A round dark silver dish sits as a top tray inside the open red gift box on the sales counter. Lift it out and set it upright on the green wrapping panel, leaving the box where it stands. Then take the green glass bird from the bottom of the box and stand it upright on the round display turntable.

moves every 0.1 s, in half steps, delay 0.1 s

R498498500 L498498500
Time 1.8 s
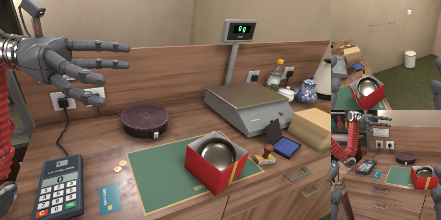C530 R551532237443517580581498558126t518426647i518574647m482574647r482426647e533565143 L478525327599514494493509401126t518574647i518426647m482426647r482574647e404593309

L502500502500500502500t500496500i500504500m500504500r500496500
L509506505501502506500t500493500i500508500m500508500r500492500
L520514511502502510500t500490500i500510500m500510500r500490500
L529522517504502513500t500490500i500510500m500510500r500490500
L541530523505504519500t500491500i500510500m500510500r500490500
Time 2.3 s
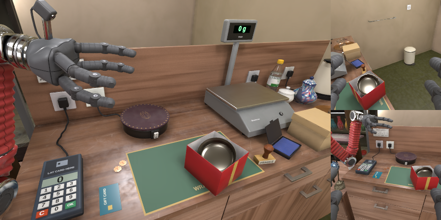C530 R551532237443517580581498558126t518426647i518574647m482574647r482426647e533565143 L482527329598520493491510401113t518565647i518435647m482435647r482565647e404592311

L552538527507504525500t500493500i500510500m500510500r500490500
L561544532507504529500t500495500i500511500m500511500r500489500
L565548535508506531500t500495500i500511500m500511500r500489500
L572552538508506535500t500494500i500511500m500511500r500489500
L574554540508506535500t500493500i500511500m500511500r500489500e519440562
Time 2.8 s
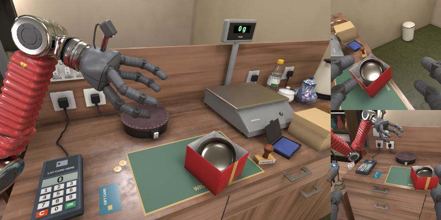C530 R551532237443517580581498558126t518426647i518574647m482574647r482426647e533565143 L498541338589545490482513402087t518554647i518451647m482451647r482549647e403583322

L574552538508506535500t500492500i500512500m500512500r500488500e531438558
R500496498 L571552536508506533500t500491500i500512500m500512500r500488500e536436555
L572552538508506535500t500491500i500512500m500512500r500488500e548434550
L572552540508504533500t500491500i500512500m500512500r500488500e566442539
L574550540510504533500t500491500i500505500m500505500r500495500e582454526
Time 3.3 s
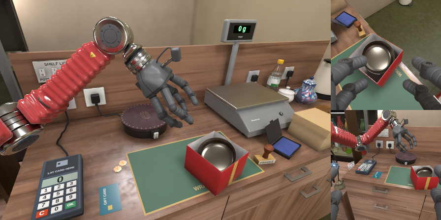C530 R551532237443517580581498558126t518426647i518574647m482574647r482426647e533565143 L517557348568573489472512405056t518541647i518468647m482468647r482532647e412565338

L574554538510506533500t500490500i500505500m500505500r500495500e598466513
L571550534508506531500t500490500e604474500
L566544531507506529500t500496499i500507498m500507498r500493498e602474492
L555536525507504525500t500485495i500523492m500523492r500477492e589478486
L544528519505504519500t500497500i500499500m500499500r500501500
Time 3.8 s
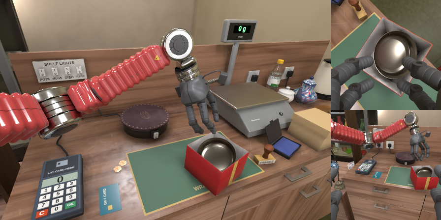C530 R551532237443517580581498558126t518426647i518574647m482574647r482426647e533565143 L535572358542590492464509407035t518528646i518478646m482478646r482522646e438555341

L533518512504504513500t500494499i500504499m500504499r500496499
L522510508503502508500t500504503i500488504m500488504r500512504
L511504504503500504500t500502501
Lt500503501
hold
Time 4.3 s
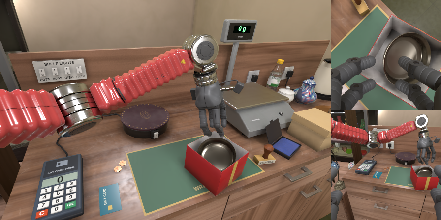C530 R551532237443517580581498558126t518426647i518574647m482574647r482426647e533565143 L542577361533594494461508408031t518524647i518477647m482477647r482523647e451551338

Li500499500m500499500r500501500
hold
hold
hold
L496494499
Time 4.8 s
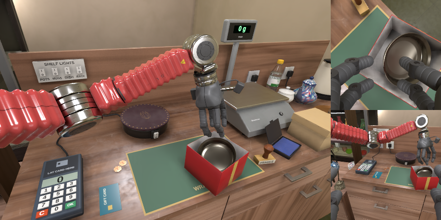C530 R551532237443517580581498559126t518426647i518574647m482574647r482426647e533565143 L542577361533594494461508408034t518525647i518475647m482475647r482525647e451551338

hold
hold
hold
L502508500t500498500i500503500m500503500r500497500
L506520497t500495500i500506500m500506500r500494500
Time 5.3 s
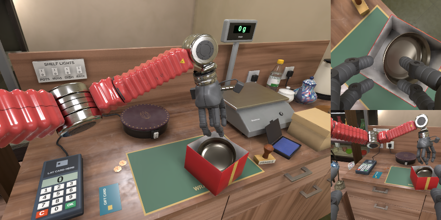C530 R551532237443517580581498559126t518426647i518574647m482574647r482426647e533565143 L542577361533594494461508408034t518525647i518475647m482475647r482525647e451551338

L509534496t500495500
L511538496t500496499i500506498m500506498r500494498
L509536496t500487496i500519493m500519493r500481493
L506528497t500498499i500504499m500504499r500496499
L504520497t500502501i500495502m500495502r500505502
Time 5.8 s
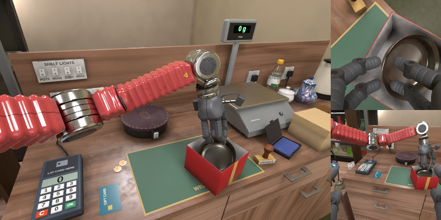C530 R551532237443517580581498559126t518426647i518574647m482574647r482426647e533565143 L545587361533594494461508408008t518514644i518490643m482490643r482510643e451554336

L504514497
L502506498
hold
hold
Lt500499500i500502500m500502500r500498500
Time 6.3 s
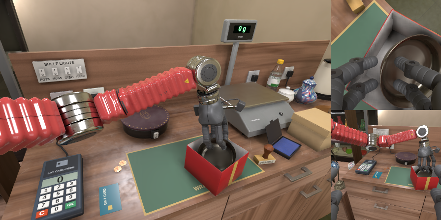C530 R551532237443517580581498559126t518426647i518574647m482574647r482426647e533565143 L545590360533594494461508408021t518519646i518481647m482481647r482519647e452556336

Lt500496500i500505500m500505500r500495500
hold
Lt500496500i500505500m500505500r500495500
Lt500496500i500505500m500505500r500495500
Lt500496500i500505500m500505500r500495500
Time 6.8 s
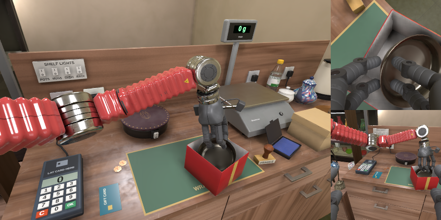C530 R551532237443517580581498559126t518426647i518574647m482574647r482426647e533565143 L545590360533594494461508408012t518514646i518486647m482486647r482514647e452555336

Lt500496500i500505500m500505500r500495500
Lt500496500i500505500m500505500r500495500
Lt500496501i500505500m500500499r500495500
Lt500496501i500501500r500495500
Lt500494497i500510495m500512495r500490495
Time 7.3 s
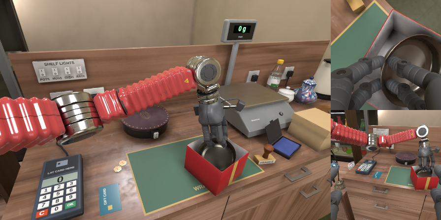C530 R551532237443517580581498559126t518426647i518574647m482574647r482426647e533565143 L545590360533594494461508408001t518509647i518491647m482490647r482507647e452555336

Lt500482489i500529482m500531483r500473483
Lt500472480i500543467m500544469r500461469
Lt500469478i500544464m500545465r500458464
L498494498i500542465
L498486500498500502500m500543466
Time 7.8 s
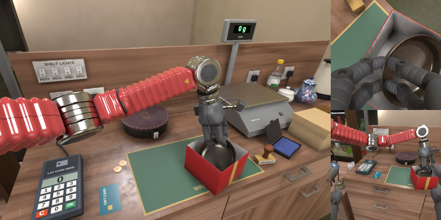C530 R551532237443517580581498559126t518426647i518574647m482574647r482426647e533565143 L545590360533594494461508408000t518506646i518494646m482493645r482505646e452556336

L498476500496498503500
L500464502493496505500
L499456504489492508500
L497452507488484510500
L495456507486480513500e533472492
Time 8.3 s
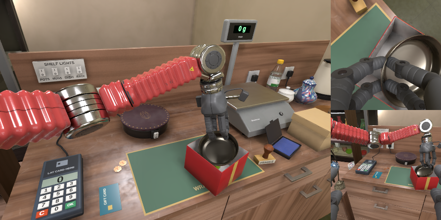C530 R551532237443517580581498559126t518426647i518574647m482574647r482426647e533565143 L545582361529595490465500406000t518506646i518494646m482493645r482505646e456551336

L495464505488480510500
L496472503489484508500
L496478503493488505500
L496484503496492503500
hold
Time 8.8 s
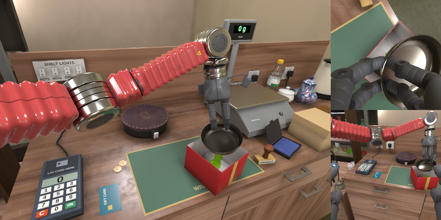C530 R551532237443517580581498559126t518426647i518574647m482574647r482426647e533565143 L545575362523596485480489403000t518506646i518494646m482493645r482505646e462544335

hold
L498496498500500500500
Lt501470478i500542466m500543467
L496496499
L489496498498498500500
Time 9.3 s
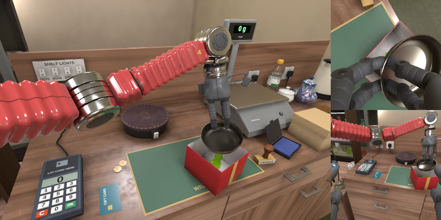C530 R551532237443517580581498559126t518426647i518574647m482574647r482426647e533565143 L545575362523596485481489402000t518506645i518494646m482493645r482505646e462544335

L479496496496494501500
L464496492494488503500
L449494489492486503500e445512524
L434494485491482504500e421506534
L422496481489476504500m500542468r500457463e405502537
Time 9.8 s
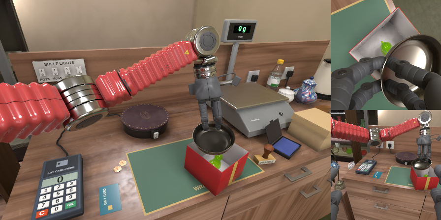C530 R551532237443517580581498559126t518426647i518574647m482574647r482426647e533565143 L536575360522596483491484402000t518506645i518494646m482493645r482505646e455547338

L411498477487474504500e394500533
L402498475485472505500e389500528
L400500475483470507500
L400510475483468507500
L415532479485470507500
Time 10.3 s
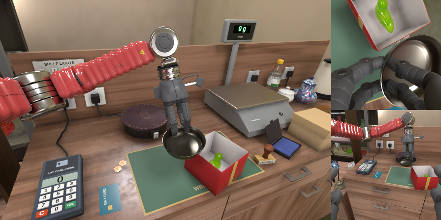C530 R551532237443517580581498559126t518426647i518574647m482574647r482426647e533565143 L511576354523595477518473405000t518506645i518494646m482493645r482505646e426547346

L434558483485472505500
L462580491489478504500e438490497
L483590497492484503500
L494586501492488503500
L498578500494492503500
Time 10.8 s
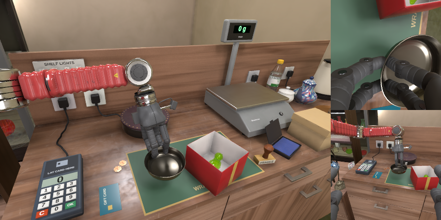C530 R551532237443517580581498559126t518426647i518574647m482574647r482426647e533565143 L499596351525593473539465415000t518506645i518494646m482493645r482505646e405545347

L500558500498496500500
L498542498
L498528498
L500518498
L498506500
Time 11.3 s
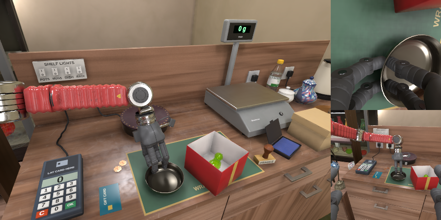C530 R551532237443517580581498559126t518426647i518574647m482574647r482426647e533565143 L499609351525593472541464416000t518506645i518494646m482493645r482505646e405551344

hold
hold
Lt501476485i500534477m499534479r500465474
R498498500 L498500500t500491496i500513494m500513495r500486493
Lt500501500i500500501m500501500r500500501
Li500499500m500500499r500501500
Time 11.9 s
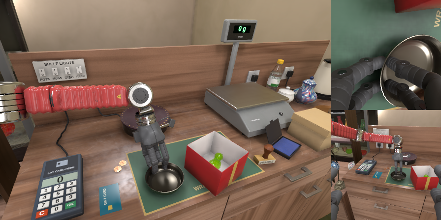C530 R551532237443517580581498559126t518426647i518574647m482574647r482426647e533565143 L499609351525593472541463416000t518507646i518494646m482492646r482506646e406551344

L498500498t500500499m500500499
L498498498t500500499i500500499m500500499r500500499
L496486501t500502499i500498499m500498499r500502499
L495470505t500507500i500492500m500493500r500508499
L497448507504498499500t500512500i500486500m500487500r500514499
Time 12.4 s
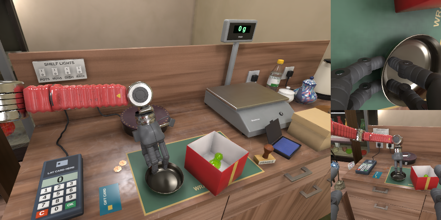C530 R551532237443517580581498559126t518426647i518574647m482574647r482426647e533565143 L499608351525593472541464416003t518511645i518491646m482490645r482509646e405551345

L501428504508496499500t500513501i500485500m500487501r500515500
L510410500512494498500t500510501i500489501m500489501r500511501
L522402496516492497500t500505501m500494501
L539406493522488496500
L555420492526486495500
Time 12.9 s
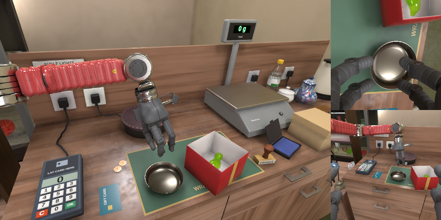C530 R551532237443517580581498559126t518426647i518574647m482574647r482426647e533565143 L502587352528595484545472415034t518525647i518475647m482475647r482525647e405542347

L578450490528486495500
L596480489530484495500
L597502487528486495500
L591510488526488495500
L576512491521490494500
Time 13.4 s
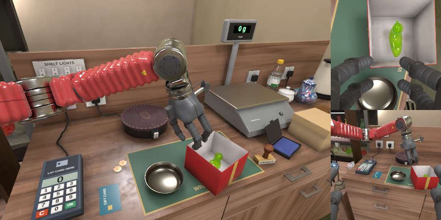C530 R551532237443517580581498558126t518426647i518574647m482574647r482426647e533565143 L525579350532594512556492418035t518526647i518475647m482475647r482525647e426549345

L557510492517492495500
L538508495512494498500e540518483
L522504498508496499500
L510500498
hold
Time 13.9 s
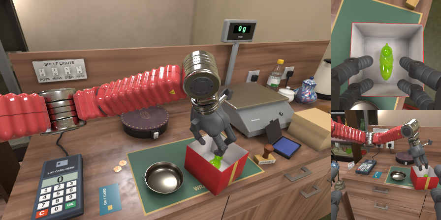C530 R551532237443517580581498558126t518426647i518574647m482574647r482426647e533565143 L538581349533591526561501421035t518526647i518475647m482475647r482525647e441554340

hold
hold
L500510500
L503522504
L507538505
L509552506
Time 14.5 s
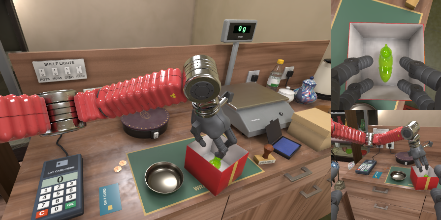C530 R551532237443517580581498559126t518426647i518574647m482574647r482426647e533565143 L539584349533591526561500421035t518526647i518475647m482475647r482525647e441555340

L510562508
L510562510
L509554506500500498500
L507540505
L505528503
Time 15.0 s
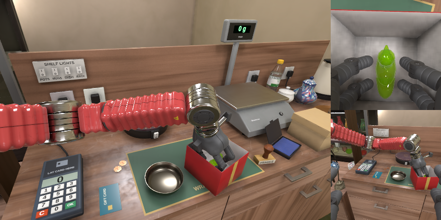C530 R551532237443517580581498559126t518426647i518574647m482574647r482426647e533565143 L542600352533591526561500421035t518526647i518475647m482475647r482525647e441560337

L503520504
L500510502
hold
hold
hold
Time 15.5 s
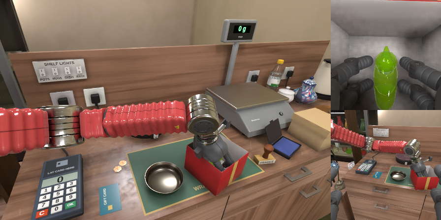C530 R551532237443517580581498559126t518426647i518574647m482574647r482426647e533565143 L543606353534591526561500421035t518526647i518475647m482475647r482525647e441562336

Lt500496500i500504500m500504500r500496500
Lt500495500i500505500m500505500r500495500
Lt500495500i500505500m500505500r500495500
Lt500499500i500501500m500502500r500498500
Lt500492497i500511496m500511496r500489496
Lt500485494i500522491m500522491r500478491
Lt500479491i500530486m500530486r500470486
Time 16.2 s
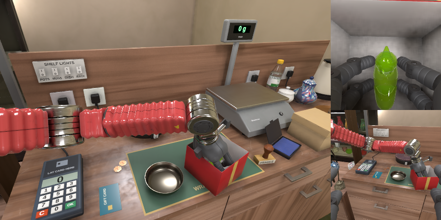C530 R551532237443517580581498559126t518426647i518574647m482574647r482426647e533565143 L543606353534591526561500421026t518521646i518478646m482479646r482521646e441562337

Lm500529487
L500490498r500472487
L500478498
L500462500
L498446500
L498430500e511484504
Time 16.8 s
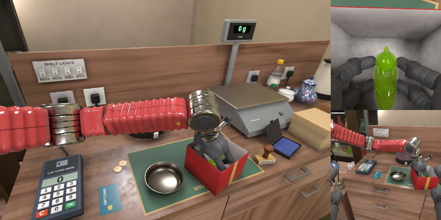C530 R551532237443517580581498559126t518426647i518574647m482574647r482426647e533565143 L543602353534591526561500421025t518520646i518479646m482479646r482520646e442560337

L500416500e515478505
L500420500
L500426500
L500442500
L500462500
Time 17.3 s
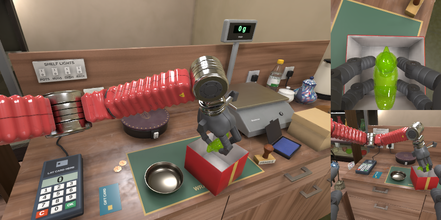C530 R551532237443517580581498559126t518426647i518574647m482574647r482426647e533565143 L543582353534591526561500421025t518520646i518479646m482479646r482520646e445554339

L498478500
hold
hold
hold
L489496508500498500500
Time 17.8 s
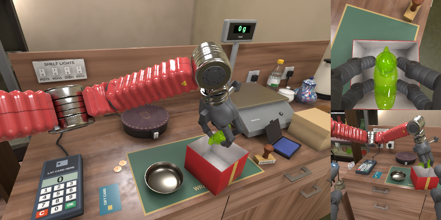C530 R551532237443517580581498559126t518426647i518574647m482574647r482426647e533565143 L543577353534591526561500421025t518520646i518479646m482479646r482520646e447552339

L479496520500496500500
L465494533500494500500
L453494545500494500500
L440496561500492500500
L431498569500490500500
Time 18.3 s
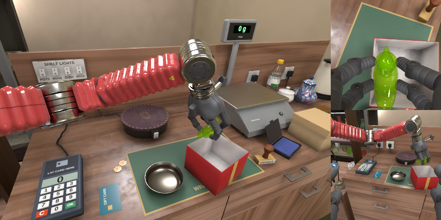C530 R551532237443517580581498559126t518426647i518574647m482574647r482426647e533565143 L535577362532591527564500424025t518520646i518479646m482479646r482520646e440551342

L427496572500488500500e436486517
L428494574502488500500e436482515
L428494574502488500500e437478513
L428494574500488500500
L427496572500490500500
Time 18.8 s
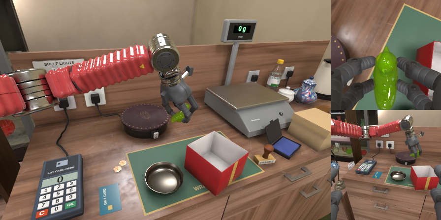C530 R551532237443517580581498559126t518426647i518574647m482574647r482426647e533565143 L516577383529590531573500431025t518520646i518479646m482479646r482520646e422546347

L427496572500490500500
L426496576500488500500
L428496574500488500500
L429498571500488502500
L431502569500488500500
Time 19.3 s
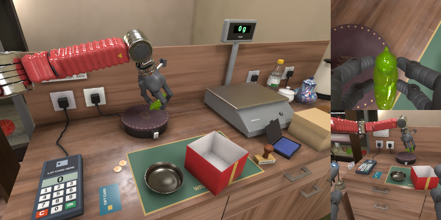C530 R551532237443517580581498559126t518426647i518574647m482574647r482426647e533565143 L496577403526591534579500439025t518520646i518479646m482479646r482520646e408537349

L438514562502490500500
L448528552502492500500
L467544532500494500500
L486554513500496500500
L496548501
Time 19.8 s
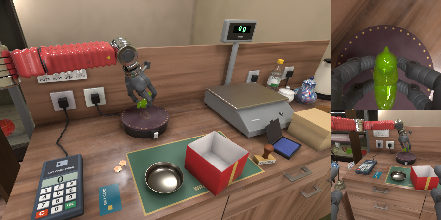C530 R551532237443517580581498559126t518426647i518574647m482574647r482426647e533565143 L483586417523591535584500446025t518520646i518479646m482479646r482520646e402532349

L498534498500498502500
L498522498
L500514498
hold
L498500498
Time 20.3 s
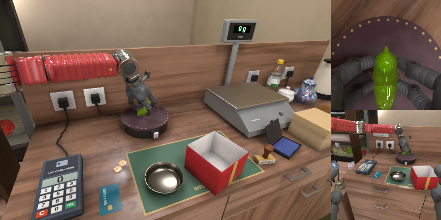C530 R551532237443517580581498559126t518426647i518574647m482574647r482426647e533565143 L483594417522591536585500447025t518520646i518479646m482479646r482520646e403536349

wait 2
Lt500490497i500515495m500515495r500485495
L500498500t500499500i500501500m500501500r500499500
Lt500501500i500499500m500499500r500501500
hold
Lt500501500
L498498498500500498500i500499500m500499500r500501500
Lt500505500i500496500m500496500r500505500
